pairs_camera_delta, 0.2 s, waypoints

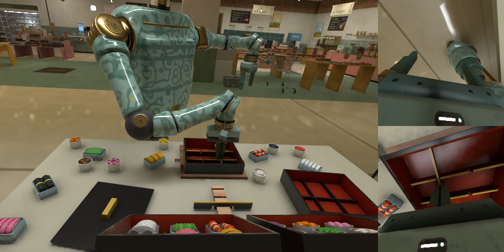R 115 114 767, -6 90 43, -100 -3 -8, 3. L 304 -217 1081, -7 90 42, -62 29 -73, 110. Base. Camera 447, 7 -91 -42

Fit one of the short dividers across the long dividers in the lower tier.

R: position x=+0 y=+0 z=+0 grip=+12 | L: position x=+0 y=+0 z=+0 | base forward=+0 left=+0 turn_left=+0.0
